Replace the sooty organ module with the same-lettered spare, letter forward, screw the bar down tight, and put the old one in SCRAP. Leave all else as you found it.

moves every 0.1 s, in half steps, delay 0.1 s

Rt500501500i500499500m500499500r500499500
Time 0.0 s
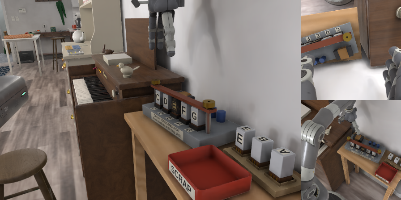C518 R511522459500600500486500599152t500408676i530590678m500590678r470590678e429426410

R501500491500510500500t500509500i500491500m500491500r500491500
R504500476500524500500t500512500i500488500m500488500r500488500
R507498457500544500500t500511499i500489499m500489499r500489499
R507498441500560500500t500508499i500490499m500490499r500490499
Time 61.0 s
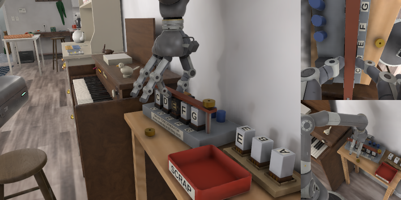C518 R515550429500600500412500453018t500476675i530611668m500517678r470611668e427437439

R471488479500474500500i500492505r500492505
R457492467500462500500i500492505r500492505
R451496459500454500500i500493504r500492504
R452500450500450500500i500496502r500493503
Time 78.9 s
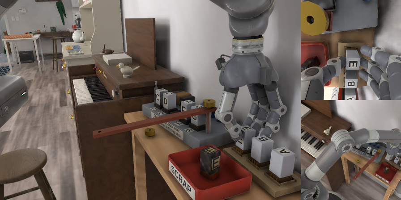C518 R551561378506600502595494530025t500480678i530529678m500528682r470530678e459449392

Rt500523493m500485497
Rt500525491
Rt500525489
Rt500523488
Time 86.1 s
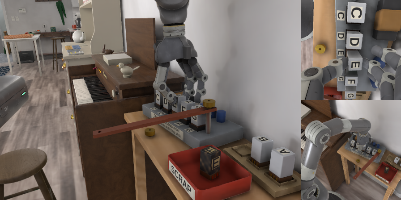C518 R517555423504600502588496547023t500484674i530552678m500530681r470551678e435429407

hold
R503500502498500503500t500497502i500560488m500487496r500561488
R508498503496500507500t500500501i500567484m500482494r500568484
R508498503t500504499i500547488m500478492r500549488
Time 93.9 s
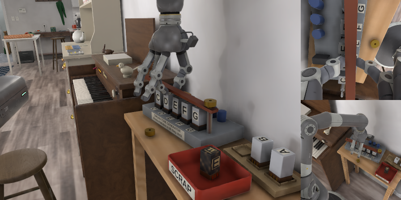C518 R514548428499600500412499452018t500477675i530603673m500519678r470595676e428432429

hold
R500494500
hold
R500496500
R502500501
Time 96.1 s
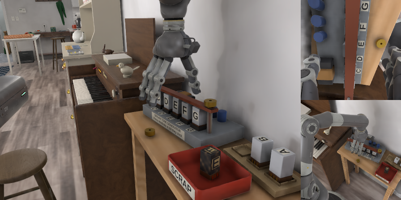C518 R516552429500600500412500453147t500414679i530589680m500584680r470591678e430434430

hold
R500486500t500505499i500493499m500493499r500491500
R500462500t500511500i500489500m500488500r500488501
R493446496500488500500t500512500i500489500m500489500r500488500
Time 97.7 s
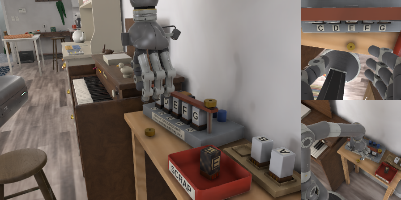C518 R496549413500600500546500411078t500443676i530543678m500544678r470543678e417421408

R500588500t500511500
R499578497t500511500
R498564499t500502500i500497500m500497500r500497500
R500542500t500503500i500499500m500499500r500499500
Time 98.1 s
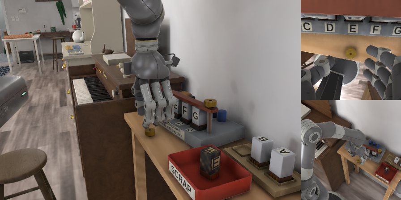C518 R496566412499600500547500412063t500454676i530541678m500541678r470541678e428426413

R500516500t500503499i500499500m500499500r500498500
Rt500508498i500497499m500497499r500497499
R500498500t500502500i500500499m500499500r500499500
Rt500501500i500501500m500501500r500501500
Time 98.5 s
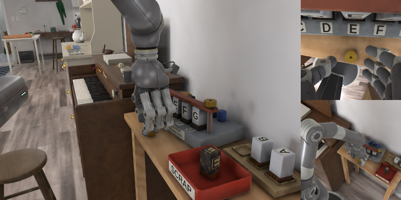C518 R496569412500600500547500412057t500458675i530539678m500539678r470539678e429427413

hold
R500500500t500504500i500496500m500496500r500496500
R499510502t500512500i500488500m500488500r500488500
R501522503
R500524504t500512500i500488500m500488500r500488500
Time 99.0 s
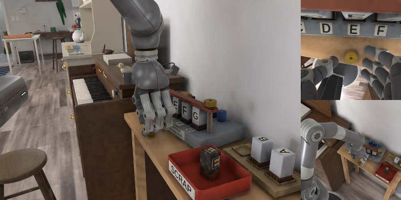C518 R496571413500600500546500411042t500465676i530531678m500531678r470531678e431428414

R499520502t500512500i500488500m500489500r500488500
R497512501t500511500i500489500m500490500r500490500
Rt500505500i500495500m500501500r500495500
R500500500t500500499i500501500m500499500r500500499
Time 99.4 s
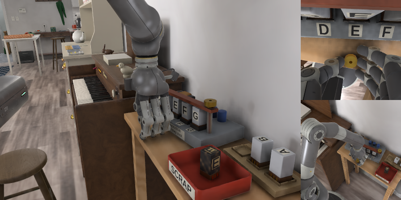C518 R496574413500600500547500411025t500475676i530519678m500523678r470519678e432429414

Rt500503499i500500499m500497499r500500499
Rt500506498i500498499m500493498r500498499
R500496500t500509497i500496499m500493498r500496499
R500476500
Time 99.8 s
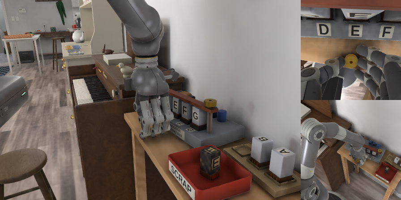C518 R496574413500600500547500412024t500476675i530519677m500524678r470518677e432429414

R500450500m500492498
R500432500i500498500m500491498r500498500
R500426500
R500426500m500490497
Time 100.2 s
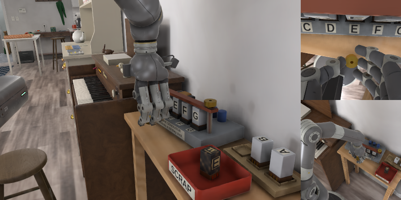C518 R496560413500600500547500411024t500477675i530516677m500525679r470516677e423424411

R500424500
R501424503500494500500
R503428507500484500500
R502448518499454502500
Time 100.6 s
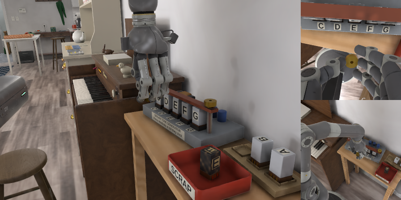C518 R496543414501600500552500414024t500477675i530516677m500524679r470515677e414419406

R504472531499424502500
R507490538499408502500
R507500538500400500500
R507502538500398500500
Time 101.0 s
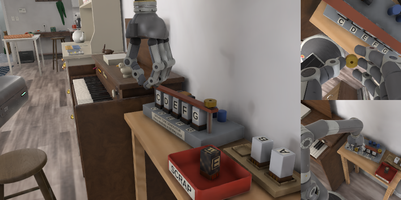C518 R497540421500600500594500465024t500477675i530516677m500524679r470515677e414419406

R505502537500400500500
R506500539502400501500
R506500539502398501500
R506502539500398500500
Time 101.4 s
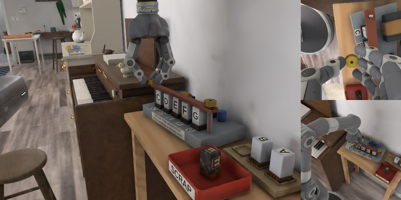C518 R498540430500600500591500541024t500477675i530516677m500524679r470515677e417420407

R506502539500400500500
R505500537500400500500
R505500537500400500500t500506499m500489497
R506500539501400498500e513506509
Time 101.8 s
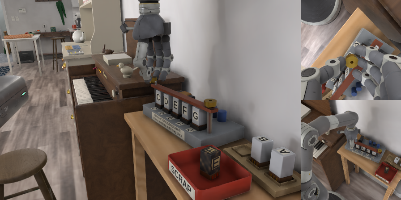C518 R499540438500600500537500593024t500477675i530516677m500524679r470515677e420422407

R506502539501398498500
R506500539500398500500
R507500538500400500500
R507502538500400500500
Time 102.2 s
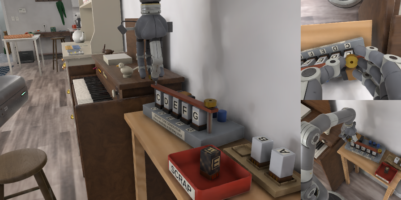C518 R501541447500600500461500592024t500477675i530516677m500524679r470515677e424423408

R505500537500400500500
R505500537500400500500
R505500537500404500500
R505502529500422500500
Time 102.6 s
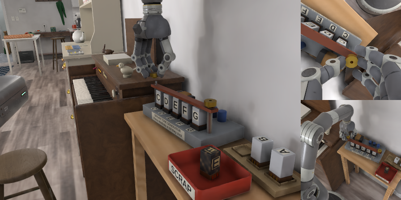C518 R502541455500600500412500548024t500477675i530516677m500524679r470515677e427425408

R503502521502446501500t500507498i500499500m500488497r500499500
R501500510503472499500
hold
R500498500500500500500
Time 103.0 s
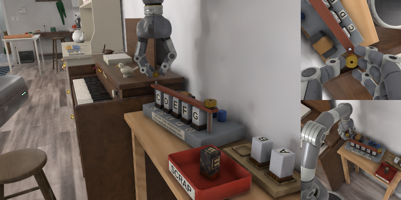C518 R502541458500600501401500514024t500477676i530515677m500524679r470514677e430426408

hold
R500500500500500500500
R499500497
R499502487
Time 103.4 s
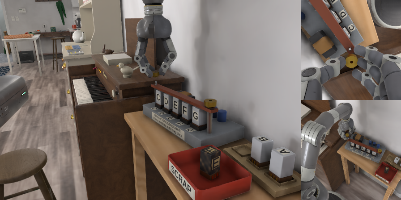C518 R502541458500600500401500514023t500477676i530515677m500524679r470514677e430426408

R500508478
R501512479
R500514486
R500514493
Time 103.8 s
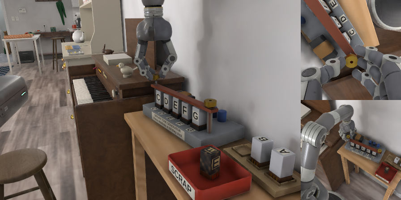C518 R502543454500600500401500514023t500477676i530515677m500524679r470514677e430426406

R499512497
R500512500
R500512500
hold
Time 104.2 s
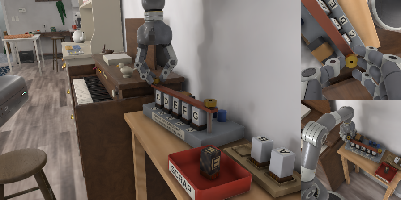C518 R503546454500600500401500515023t500476676i530515677m500523679r470514677e431427407

R497502501
hold
hold
R500502500500518500500t500510497i500499499m500488496r500499500
R501502498500542500500r500498500
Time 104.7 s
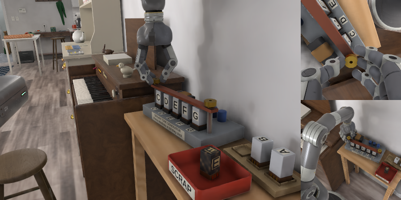C518 R503546454500600500402500520023t500476676i530515677m500523679r470514677e431427407

R501502498500570500500i500498500
R501502498500592500500t500510497i500499500
R499502497499602502500
R498502499499602502500e486500525
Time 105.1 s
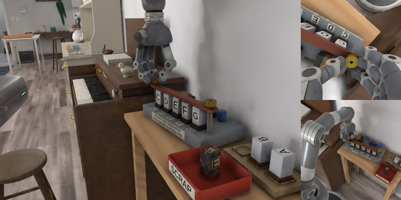C518 R503546454500600500433500574023t500477676i530513676m500523679r470513677e430427410

R498502499498602499500
R498502499498604499500
R498502499500604500500
R498502499500602500500
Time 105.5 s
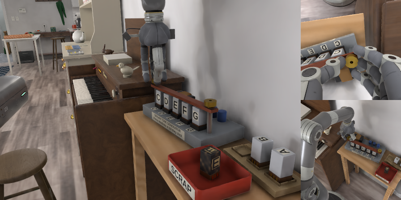C518 R503546454500600500495500600023t500477676i530513676m500524679r470512677e428427414

R497502501500602500500
R497502501500602500500
R497502501500602500500
R497502501500604500500
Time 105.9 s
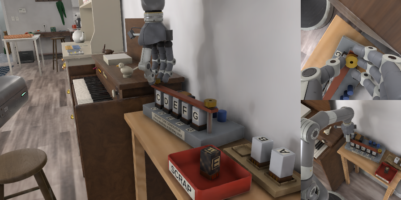C518 R502546454500600500574500568023t500477676i530513676m500524679r470512677e425426418

R499502502500602500500
R499502502499602502500
R499502502499602502500
R499502502500602500500e487504527
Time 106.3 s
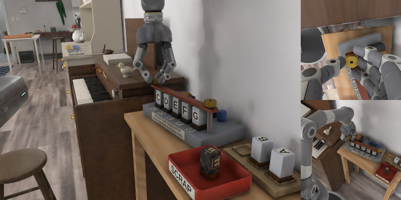C518 R502546454500600500600500495023t500477676i530513676m500524679r470512677e423427423

R499500502500602500500
R499502502500600500500
R502502501500602500500
R502500501500602500500
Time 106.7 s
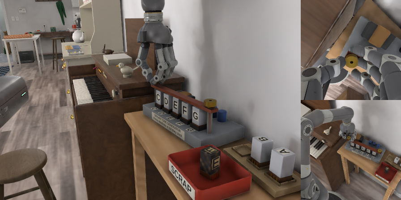C518 R502546454500600500567500426023t500477676i530513676m500524679r470512677e421428428

R502502501500602500500
R500502500500602500500
R500500500500600500500
R503500499500600500500e486512536
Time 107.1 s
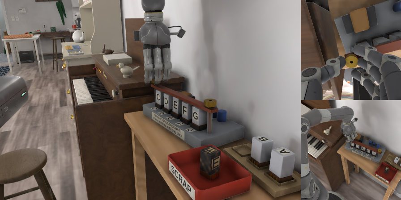C518 R502546454500600500496500400023t500477676i530513676m500524679r470512677e418430434

R501500498500602500500
R501502498500602500500
R501502498500602500500
R501500498500602500500
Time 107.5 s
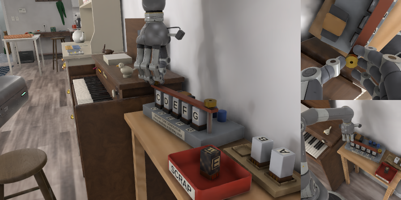C518 R503546454500600500426500432023t500477676i530513676m500524678r470512677e415433442

R501500498500602500500
R501500498500598500500
R501502498498586499500
R501502498498568499500e484536551
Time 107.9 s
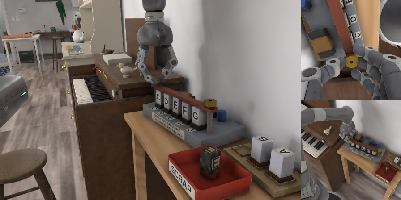C518 R503546454500600500400500499023t500477676i530513676m500524679r470512677e412438451

R500500500500538500500e488530540
R500500500
hold
hold
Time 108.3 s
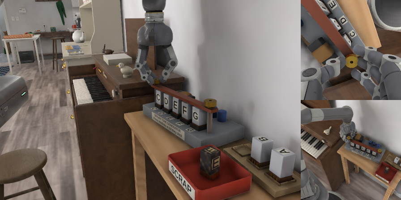C518 R503546454500600500401500516023t500477676i530513676m500524679r470512677e411442456

Rt500506498m500490497e498506506
R500498500t500502499m500496499e495510511
R498496499t500499500i500501500m500501500r500501500e494510513
R498496499500498500500t500498500i500503500m500502500r500503500e495508511
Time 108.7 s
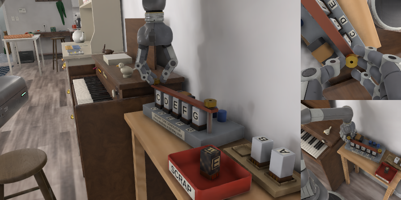C518 R503546454500600500401500516025t500476676i530513676m500524679r470513677e410444458

R498496499500488500500t500497500i500504500m500503500r500504500
R498496499500472500500t500496500i500505500m500504500r500505500
R498496499500450500500t500488499i500516501m500511499r500516501
R498498499500428500500t500490499i500516501m500508499r500516501e509466456
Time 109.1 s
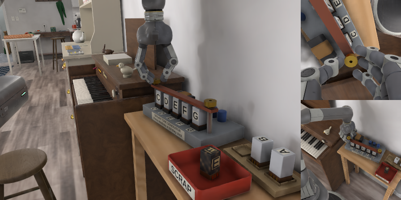C518 R502545454500600500400500493035t500471676i530520677m500529679r470519677e410442456

R498500499500412500500t500493499i500513501m500504499r500513501
R501498498500402500500t500498500i500506501r500507501
R500498500500396500500m500499500
R500500500500396500500
